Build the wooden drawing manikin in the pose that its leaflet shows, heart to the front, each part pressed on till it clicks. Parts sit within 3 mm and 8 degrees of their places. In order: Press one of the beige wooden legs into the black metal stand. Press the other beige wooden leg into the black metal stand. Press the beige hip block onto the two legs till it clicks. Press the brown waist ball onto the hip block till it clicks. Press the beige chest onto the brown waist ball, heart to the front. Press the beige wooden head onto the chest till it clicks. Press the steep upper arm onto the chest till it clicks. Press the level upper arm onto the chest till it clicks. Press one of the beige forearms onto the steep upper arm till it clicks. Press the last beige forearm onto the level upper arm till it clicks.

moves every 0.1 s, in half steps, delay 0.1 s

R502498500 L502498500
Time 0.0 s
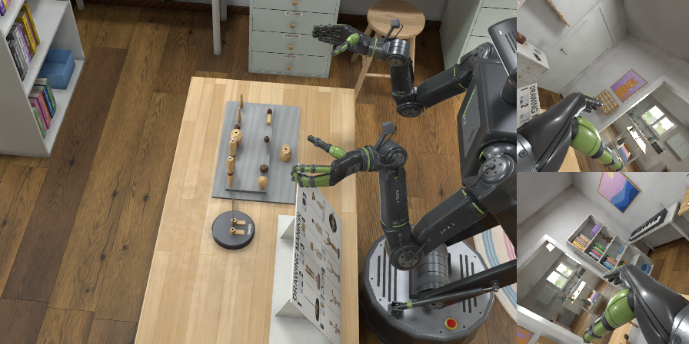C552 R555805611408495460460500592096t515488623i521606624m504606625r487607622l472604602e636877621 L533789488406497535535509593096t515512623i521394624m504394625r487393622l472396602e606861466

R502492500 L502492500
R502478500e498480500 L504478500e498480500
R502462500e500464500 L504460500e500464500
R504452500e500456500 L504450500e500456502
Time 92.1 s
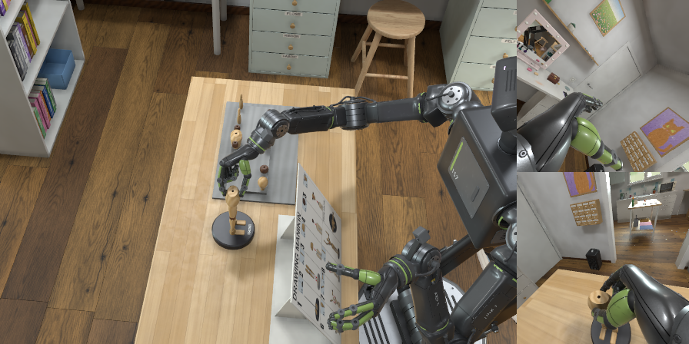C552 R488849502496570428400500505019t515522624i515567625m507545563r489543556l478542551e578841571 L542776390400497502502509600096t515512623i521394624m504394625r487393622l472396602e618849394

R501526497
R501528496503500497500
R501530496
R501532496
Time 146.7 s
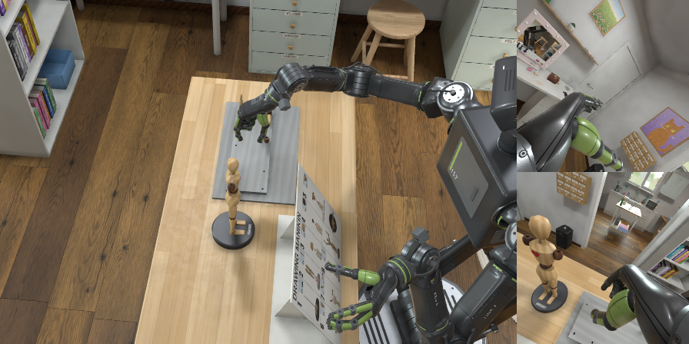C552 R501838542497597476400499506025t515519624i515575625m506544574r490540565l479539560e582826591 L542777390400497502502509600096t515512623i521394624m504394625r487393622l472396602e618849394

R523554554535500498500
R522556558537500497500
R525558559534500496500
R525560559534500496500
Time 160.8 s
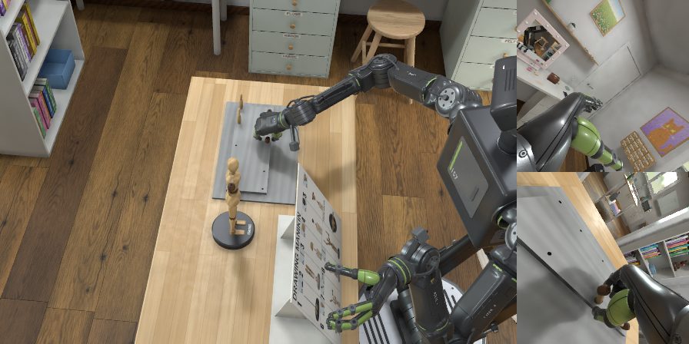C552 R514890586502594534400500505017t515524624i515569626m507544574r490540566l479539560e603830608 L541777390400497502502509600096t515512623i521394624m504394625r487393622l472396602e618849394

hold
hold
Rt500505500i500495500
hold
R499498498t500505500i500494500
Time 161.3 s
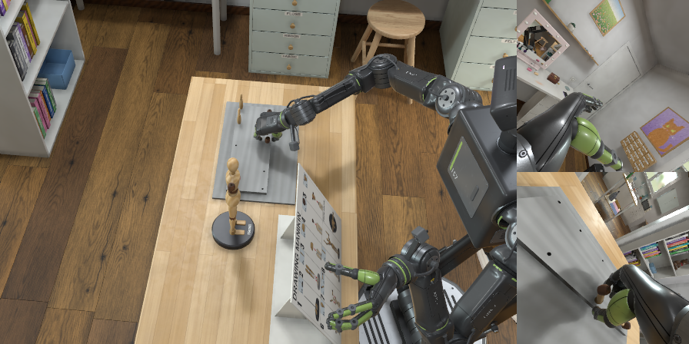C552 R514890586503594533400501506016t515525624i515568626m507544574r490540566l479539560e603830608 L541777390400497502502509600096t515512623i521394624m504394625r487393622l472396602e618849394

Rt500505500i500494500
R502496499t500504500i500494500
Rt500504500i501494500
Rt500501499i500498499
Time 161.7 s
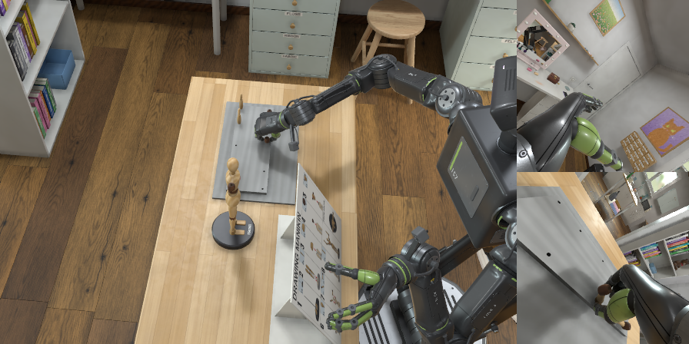C552 R514890586503594533400501506006t515532625i515561626m507544574r490540566l479539560e603831607 L541777390400497502502509600096t515512623i521394624m504394625r487393622l472396602e618849394

Rt500505498i501494498r500500499l500500499
Rt501510497i502491497m500500497r500500497l501500497
Rt501511497i502490497
Rm500500497r500500497l501501497
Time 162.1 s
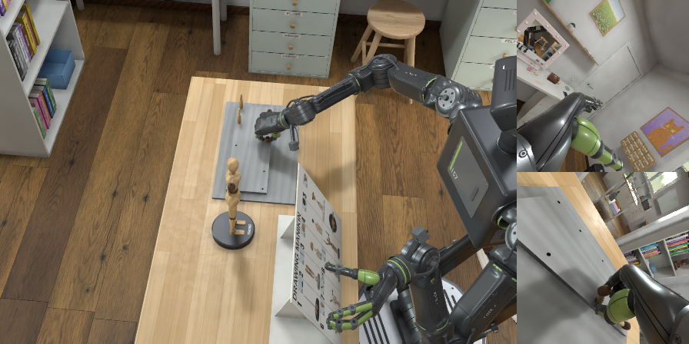C552 R514890586502594533400501506004t515532624i516559625m507544573r490540565l479539558e603830608 L541777391400497502502509600096t515512623i521394624m504394625r487393622l472396602e618849394

Rm500500497r500500497l501501497
Rm500500497
Rm500500497r500500497l500500498
hold
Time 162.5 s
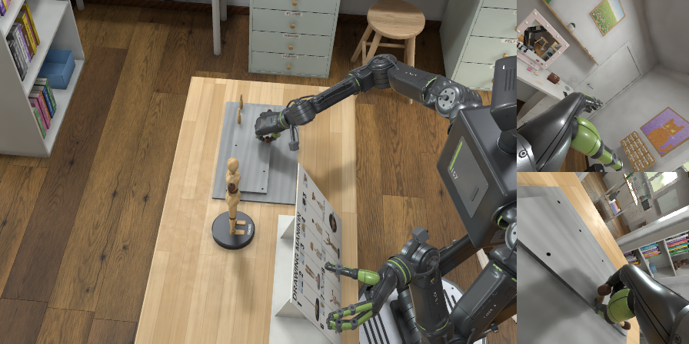C552 R514890586502594533400501506004t515533624i516559626m507544568r490540561l479540554e603830608 L541777390400497502502509600096t515512623i521394624m504394625r487393622l472396602e618849394

Rm500500497r500501497l500500498
hold
Rm500500497r500501498l500501498
hold
R503484497
R503462497m500501498r499501499l500501499
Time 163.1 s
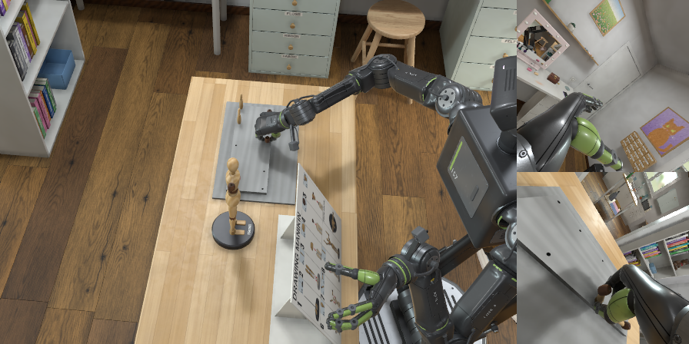C552 R514890586503594533400501506004t515533624i516559626m507544564r490541557l478541551e603830608 L541777390400497502502509600096t515512623i521394624m504394625r487393622l472396602e618849394

R501444497
R502434499
R503432497500502500500
R503430497e494474506
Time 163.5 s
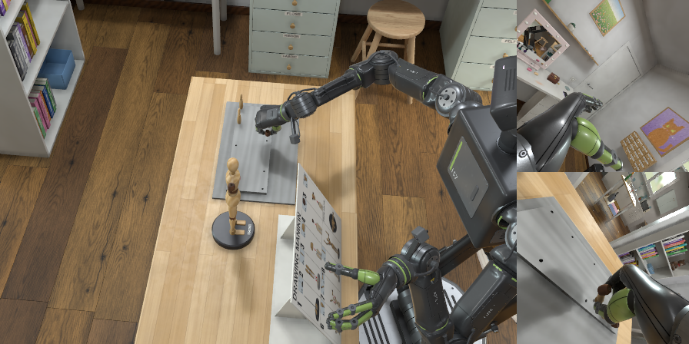C552 R514880586502594533400500506004t515533624i516559626m507545562r490542556l478542551e603827609 L541777391400497502502509600096t515512623i521394624m504394625r487393622l472396602e618849394

R501432497
R501432497
R501432497
R503432497500502500500
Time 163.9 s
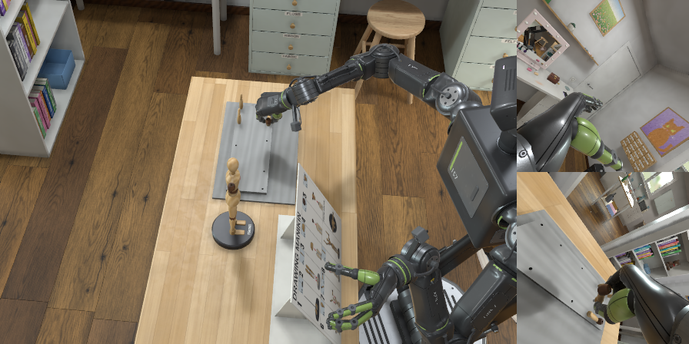C552 R514865586503594533400500507004t515533624i516559626m507545562r490542556l478542551e602822610 L541777390400497502502509600096t515512623i521394624m504394625r487393622l472396602e618849394

R503432495
R502432493
R500434487498502501500
R496436480
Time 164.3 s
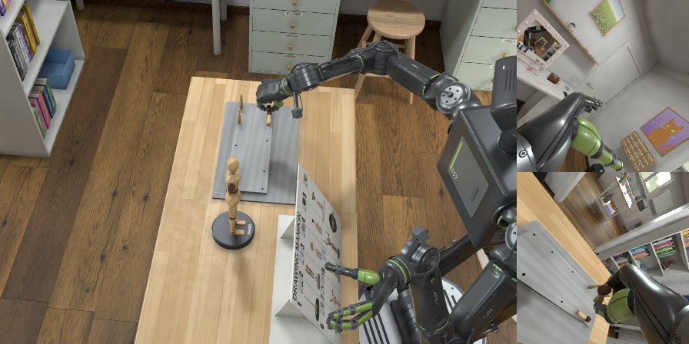C552 R514851585503594533400500508004t515533624i516559626m507545562r490542556l478542551e600819610 L541777391400497502502509600096t515512623i521394624m504394625r487393622l472396602e618849394

R492436469
R490436453500502500500
R484440436
R479446419500502500500t502509498r500501500
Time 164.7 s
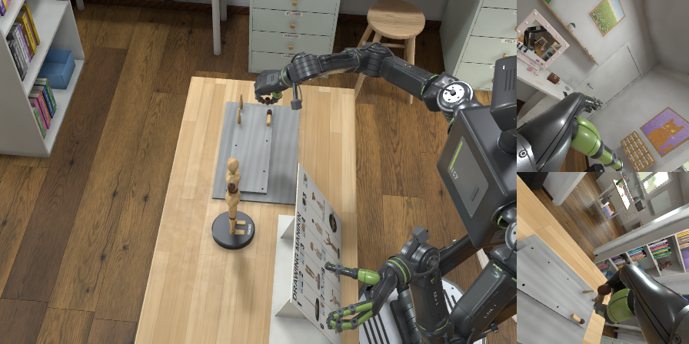C552 R512837579503595532400500509004t515533624i516559626m507545562r490542556l478542551e592818605 L541777391400497502501509600096t515512623i521394624m504394625r487393622l472396602e618849394

R477452407500502500500
R476456403500504500500e434484424
R476458403e440476422
R477458405498502501500
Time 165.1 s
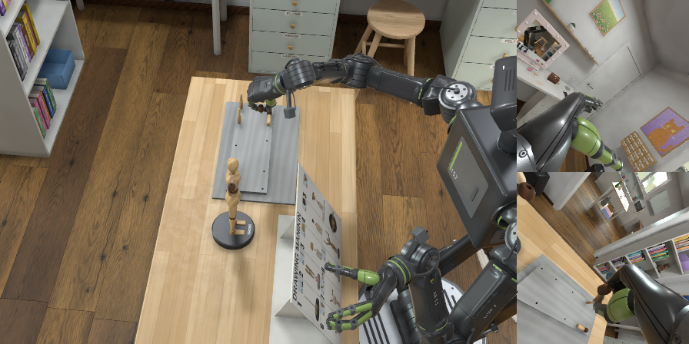C552 R507827559504595531401500511004t516533624i516559626m507545562r490543556l478542551e577816589 L541777390400497502501509600096t515512623i521394624m504394625r487393622l472396602e618849394

R475460405498502501500
R474460403498504501500
R476460403
R477458405501502502500
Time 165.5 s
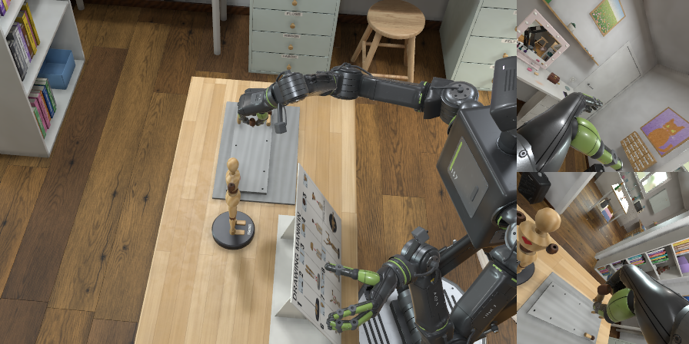C552 R501819538505595530401501513004t516533624i516559626m507545562r490543556l478542551e567809571 L541777390400497502501509600096t515512623i521394624m504394625r487393622l472396602e618849394

R475460407501502502500
R475460405498502501500
R475460405498502501500
R474460403499502503500
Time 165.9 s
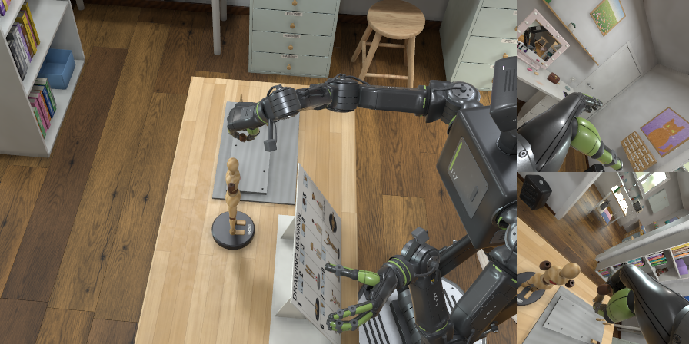C552 R495810517505595530401501515004t516533624i516559626m507545562r490543556l478542551e562799549 L541777390400497502501509600096t515512623i521394624m504394625r487393622l472396602e618849394

R478468417
R484484436
R486496448499500503500
R489508457e529458426
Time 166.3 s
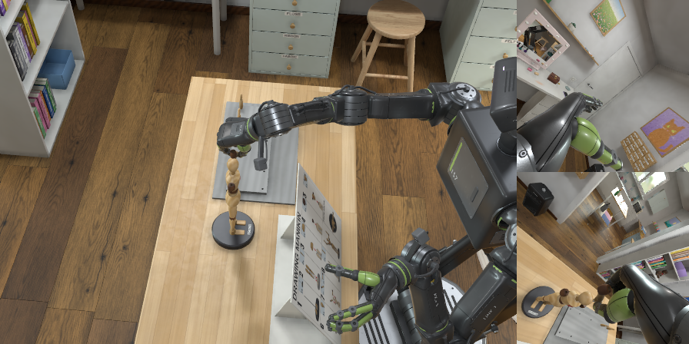C552 R490804498506595530401501516004t516533624i516559626m507545562r490543556l478542551e565787527 L542777390400497502501509600096t515512623i521394624m504394625r487393622l472396602e618849394

R494536475e509492470
R498560492497502503500e487532512
R500566500e481542527
R501552504e485530519
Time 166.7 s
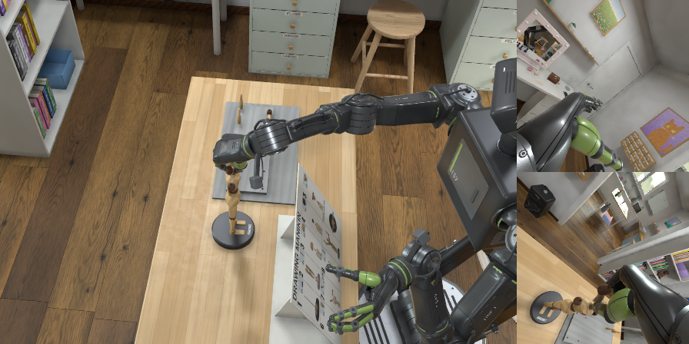C552 R488811491505596529401500517004t517533624i516559626m507545562r490543556l478542551e567786520 L542777390400497502502509600096t515512623i521394624m504394625r487393622l472396602e617849394

R504526505
hold
hold
hold
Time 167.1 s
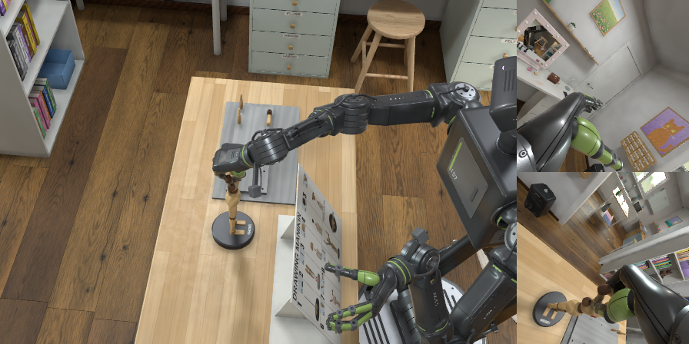C552 R487819491505596528402500517004t517533624i516559626m507545562r490543556l478542551e565790524 L541777390400497502502509600096t515512623i521394624m504394625r487393622l472396602e618849394

R503498503499500498500
hold
R504502505499498503500
R505508509498496507500
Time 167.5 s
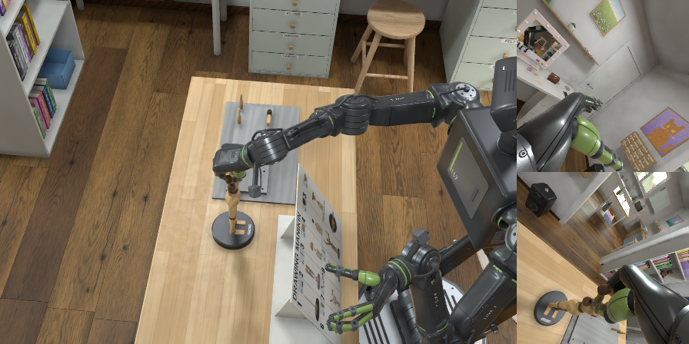C552 R488819491506596528402501517004t517533624i516559626m507545562r490543556l478542551e565790523 L542777390400497502502509600096t515512623i521394624m504394625r487393622l472396602e618849394

R505512511498496507500
R504510507t500509497
R503508503
R504508501
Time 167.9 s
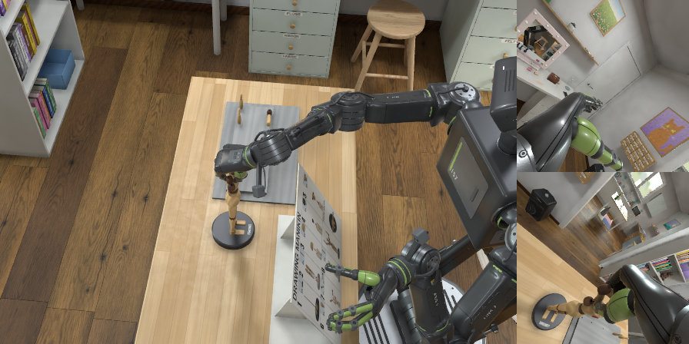C552 R488821492501596527401497515004t516533624i516559626m507545562r490543556l478542551e563794530 L542777390400497502502509600096t515512623i521394624m504394625r487393622l472396602e618849394

R504510501
R503510503
R501506504
hold
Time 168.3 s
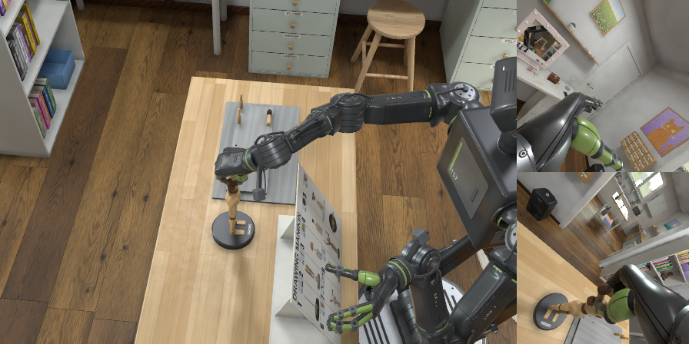C552 R488824491501596527401497515004t516533624i516559626m507545562r490543556l478542551e563795530 L542777390400497502502509600096t515512623i521394624m504394625r487393622l472396602e618849394

hold
R503498503
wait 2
R504500507
hold
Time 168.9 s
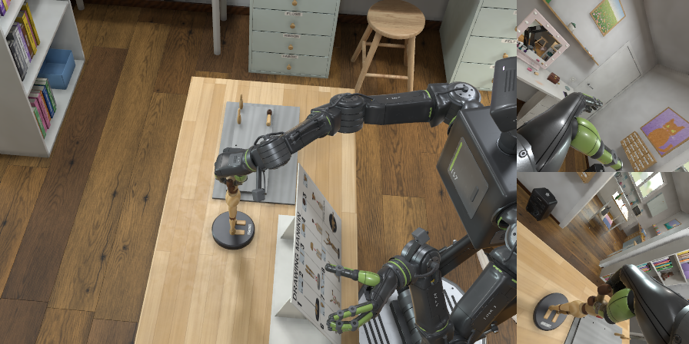C552 R488824492501596527401497515004t516533624i516559626m507545562r490543556l478542551e563796530 L542777390400497502502509600096t515512623i521394624m504394625r487393622l472396602e618849394

hold
hold
R503502503t500513496i501487495m500500501l500500501
R503504503t502523491i504477490m500500502r500500501
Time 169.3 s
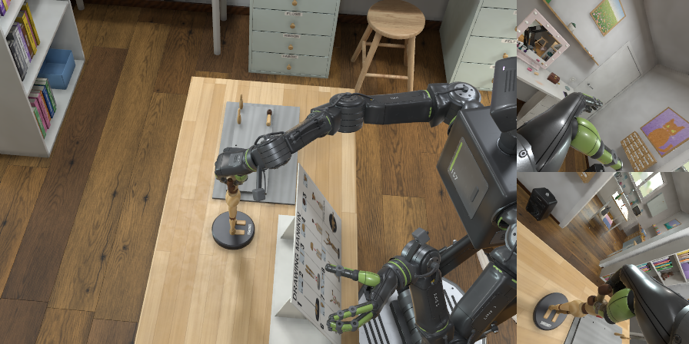C552 R488824492501596527401497515004t516533624i516559625m507545562r490543556l478542551e563796531 L542777390400497502502509600096t515512623i521394624m504394625r487393622l472396602e618849394

R503506503t504534484i507467482
R501506504
Ri507467482m500500499r500500499
hold
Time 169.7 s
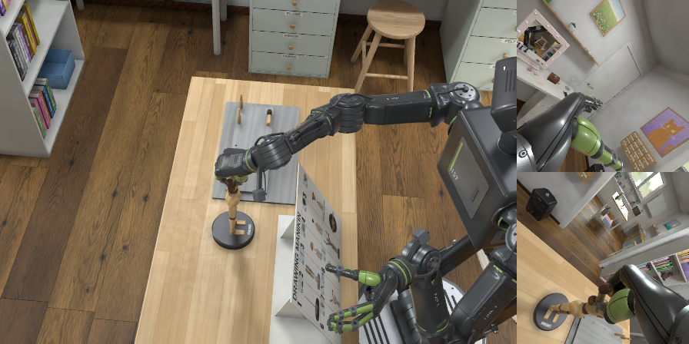C552 R488824492501596527401497515002t516534624i516558625m507545564r490543557l478542551e563796530 L542777390400497502502509600096t515512623i521394624m504394625r487393622l472396602e618849394

hold
R502506506500496500500
R504506505500492500500
R504506505500492500500
R502506506500492500500
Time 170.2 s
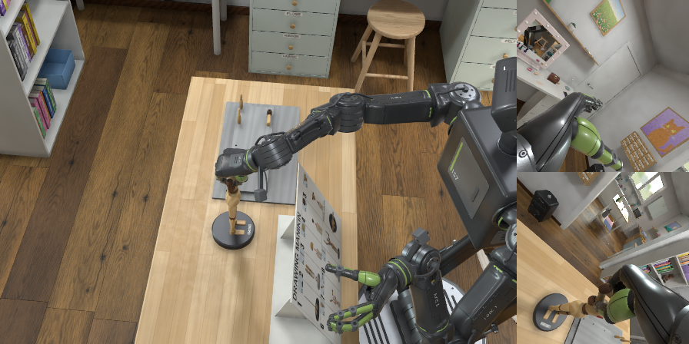C552 R488824492500596527401496512002t516535624i516558625m507545563r490543556l478542551e563797532 L542777390400497502502509600096t515512623i521394624m504394625r487393622l472396602e618849394

hold
hold
hold
R501506504499498498500
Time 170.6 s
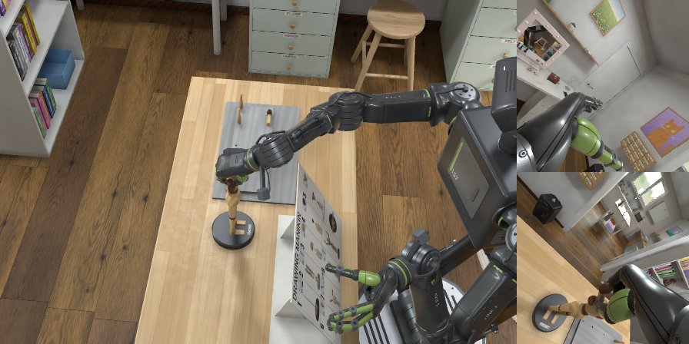C552 R488824492499596527400496508002t516535624i516558625m507545563r490543556l478542551e563797533 L542777390400497502502509600096t515512623i521394624m504394625r487393622l472396602e618849394

R501506504499496498500
R503510501
R503514501
R501516502
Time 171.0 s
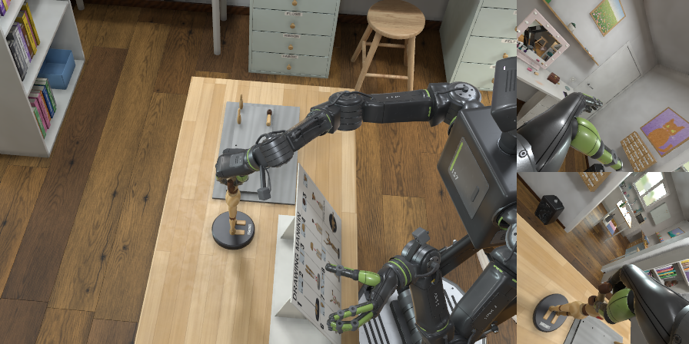C552 R488825491498596527400496507002t516535624i516558625m507545563r490543556l478542551e563797533 L542777390400497502502509600096t515512623i521394624m504394625r487393622l472396602e618849394

R501520504
R501522504
R501522504
R501524504
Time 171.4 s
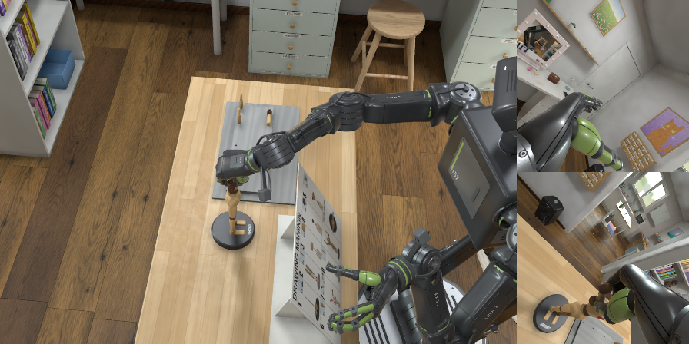C552 R488825491498596527400496507002t515535623i516558625m507545563r490543556l478542551e563798533 L542777390400497502502509600096t515512623i521394624m504394625r487393622l472396602e618849394

R501526504
R499528504
R501500504500500500500t502525488i505475486l501500499
Rt502521491i504480490l501500500
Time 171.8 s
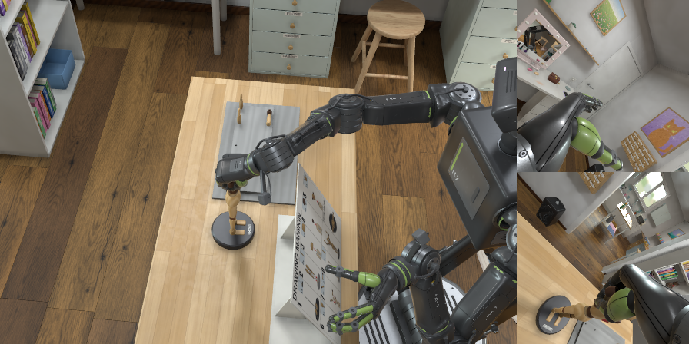C552 R488827489498596527400496506000t517541622i517551623m507545563r490543556l478542551e563798532 L542777389400497502501509600096t515512623i521394624m504394625r487393622l472396602e618849394

Rt501517493i503483492m500500501
Rt501515494i503486493r500500501l500500501
R503500510t500509497i502490496m500499502r500500502l500499502
Rt499504499i501496499m500499503r500499503l501499502
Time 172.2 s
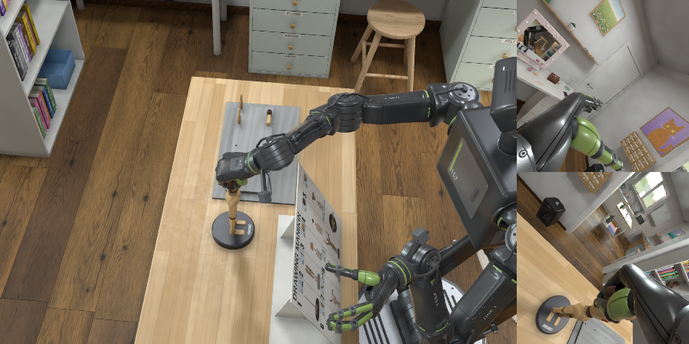C552 R488826490498597526400496506000t517541622i517550623m507545564r490543557l478542552e563798533 L542777390400497502502509600096t515512623i521394624m504394625r487393622l472396602e618849394

Rt499500500i500499500m500499504r500499503l501499503
R503498510t499501500m500500504r500499503
R501496510l500499502
R501496510m500500503r500499502l500499502
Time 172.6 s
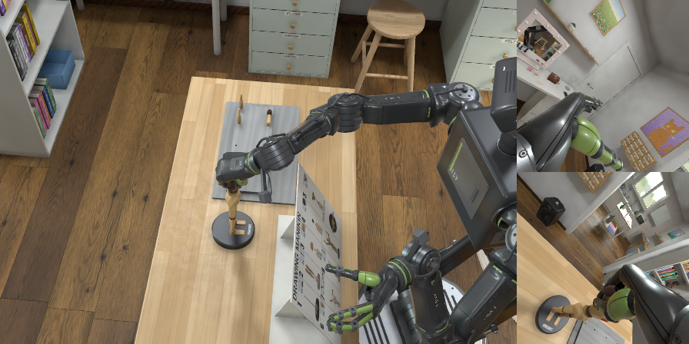C552 R488826490498596526400496506000t516539623i517551624m507544568r490541561l479540555e563798533 L542777390400497502502509600096t515512623i521394624m504394625r487393622l472396602e618849394

hold
hold
R503498503500500500500t499504499i500497499
Rt499506498i501495498
Rt499507498i501494498
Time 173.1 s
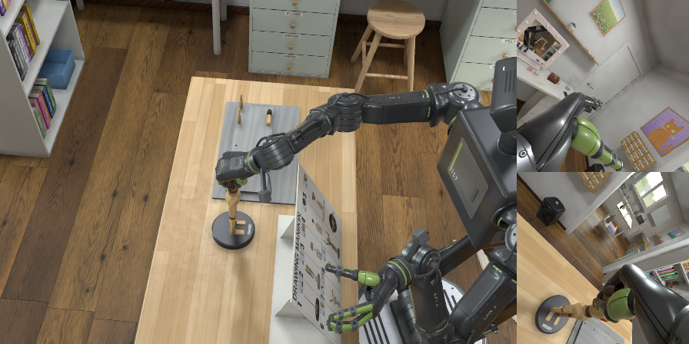C552 R488826490498596526400496506000t517539623i517551624m507543569r490540562l478539556e563798533 L542777390400497502502509600096t515512623i521394624m504394625r487393622l472396602e618849394

Rt499508497i501493497r500501499l501501499
Rm499500500
R502496508t499501499i500499499m500500501r500500501l501500500
R501496510t499489501i499512501m500500502r500500502l500500502
Rt498481501i498521502m500499504l500500503
Rt498481501i498522502r500500502l500500502
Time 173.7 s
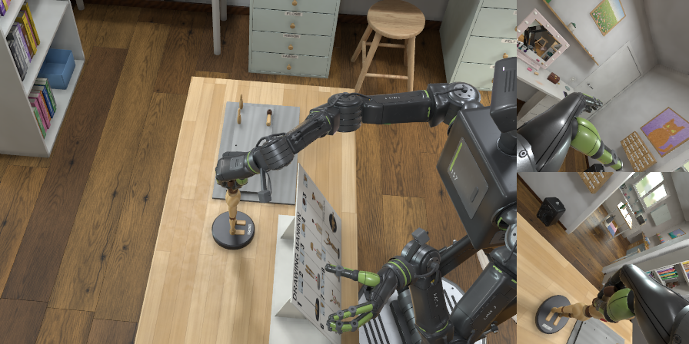C552 R488826490498596526400496506000t517535623i516557624m506543571r490541563l479540557e563798533 L542777390400497502502509600096t515512623i521394624m504394625r487393622l472396602e618849394

R503498503i499513501m500500502r500500502
Rt500496500i500504500m500501501l500499501
Ri500499500r500499501
Rt500501501r500499501
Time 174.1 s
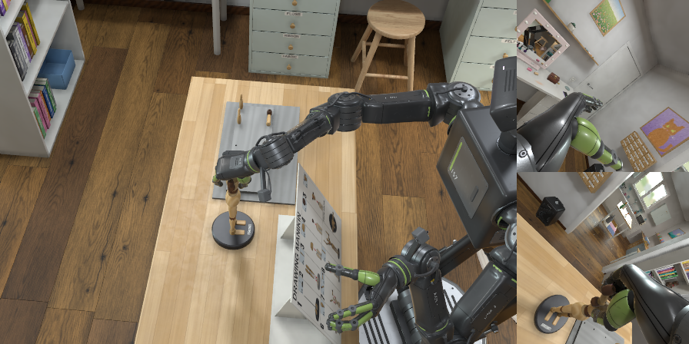C552 R488826490498596526400496506024t515520624i515574626m506543574r490541565l479539559e563798533 L542777390400497502502509600096t515512623i521394624m504394625r487393622l472396602e618849394

R503496503
Rt500501500
R502494506
R502492508
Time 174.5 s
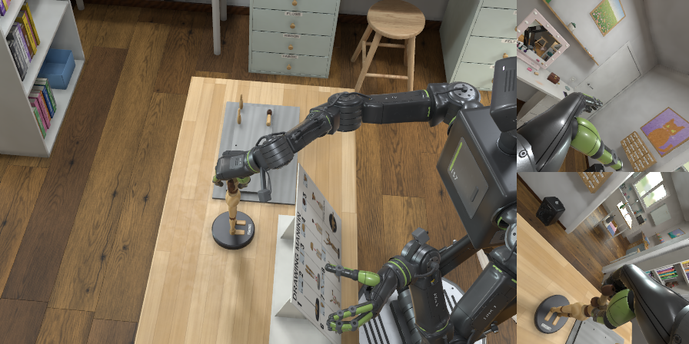C552 R488825490498596526400496506022t515521624i515573626m506543574r490540566l479539559e563798533 L542777390400497502502509600096t515512623i521394624m504394625r487393622l472396602e618849394

hold
hold
hold
R503474495t500497500i500502500
R503446491
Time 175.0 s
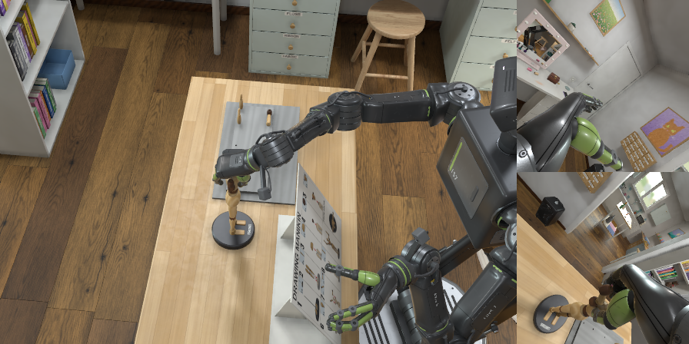C552 R488825491498596526400496506022t515521624i515573626m506543574r490540566l479539559e562798534 L542777390400497502502509600096t515512623i521394624m504394625r487393622l472396602e618849394

R506418492498500501500
R505408503494500500500
R503428537492500500500
R501462571492500500500
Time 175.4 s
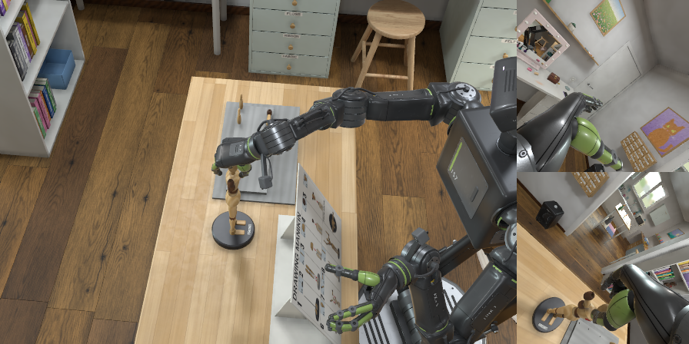C552 R488809489498597525400496506026t515519624i515575626m506544574r490540566l479539559e564788529 L542777390400497502501509600096t515512623i521394624m504394625r487393622l472396602e618849394

R498504595492500500500
R498534601490500501500e490540604
R497546599489500499500
R499542597487500500500
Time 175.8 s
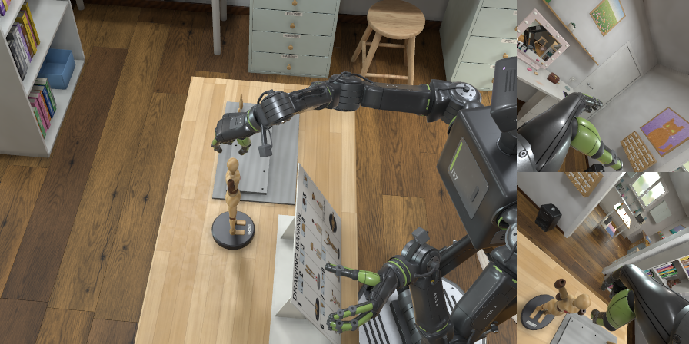C552 R487809507497598518400496506026t515519624i515575626m506544574r490540566l479539559e562792548 L541777390400497502502509600096t515512623i521394624m504394625r487393622l472396602e618849394

R501542596487500500500
R501544598487500500500
R501544598487500500500
R499544599488500502500
